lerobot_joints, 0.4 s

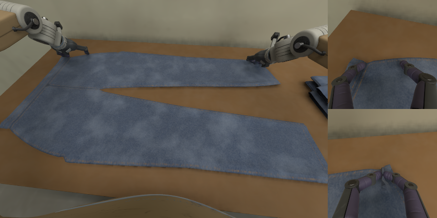R joints 94 28 -102 46 -39 -15 -154, 723 -383 813, 72 -13 -68, -18 -98 0, 0, tips 0 -9 143, 0 8 143. L joints 96 37 -98 42 -48 -11 -157, 681 503 825, 63 23 -75, 34 -94 0, 77, tips 0 47 146, 0 -47 147. Torso joints 352. Base. Head 6 54. Camera 113 8 1210, 58 6 -82, 10 -100 0
{"right_j1.pos": 93.8, "right_j2.pos": 28.1, "right_j3.pos": -101.9, "right_j4.pos": 46.3, "right_j5.pos": -38.9, "right_j6.pos": -15.3, "right_j7.pos": -153.5, "right_grip.pos": 0, "right_thumb_x.pos": 0.0, "right_thumb_y.pos": -8.6, "right_thumb_z.pos": 142.5, "right_index_x.pos": 0.0, "right_index_y.pos": 8.2, "right_index_z.pos": 142.7, "left_j1.pos": 96.3, "left_j2.pos": 37.2, "left_j3.pos": -98.1, "left_j4.pos": 41.7, "left_j5.pos": -48.0, "left_j6.pos": -11.2, "left_j7.pos": -157.4, "left_grip.pos": 61, "left_thumb_x.pos": 0.0, "left_thumb_y.pos": 47.3, "left_thumb_z.pos": 146.2, "left_index_x.pos": 0.0, "left_index_y.pos": -46.6, "left_index_z.pos": 146.6, "t1.pos": 352.3, "forward.pos": 0.0, "left.pos": 0.0, "turn_left.pos": 0.0, "pan.pos": 5.6, "tilt.pos": 54.4}

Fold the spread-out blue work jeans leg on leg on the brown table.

{"right_j1.pos": 93.7, "right_j2.pos": 28.0, "right_j3.pos": -101.9, "right_j4.pos": 46.1, "right_j5.pos": -38.8, "right_j6.pos": -15.2, "right_j7.pos": -153.6, "right_grip.pos": 0, "right_thumb_x.pos": 0.0, "right_thumb_y.pos": 15.6, "right_thumb_z.pos": 127.2, "right_index_x.pos": 0.0, "right_index_y.pos": -28.3, "right_index_z.pos": 117.0, "left_j1.pos": 95.5, "left_j2.pos": 37.1, "left_j3.pos": -98.2, "left_j4.pos": 41.5, "left_j5.pos": -47.2, "left_j6.pos": -11.2, "left_j7.pos": -157.3, "left_grip.pos": 62, "left_thumb_x.pos": 0.0, "left_thumb_y.pos": 47.1, "left_thumb_z.pos": 146.2, "left_index_x.pos": 0.0, "left_index_y.pos": -47.0, "left_index_z.pos": 146.6, "t1.pos": 352.2, "forward.pos": 0.0, "left.pos": 0.0, "turn_left.pos": 0.0, "pan.pos": 5.6, "tilt.pos": 54.3}
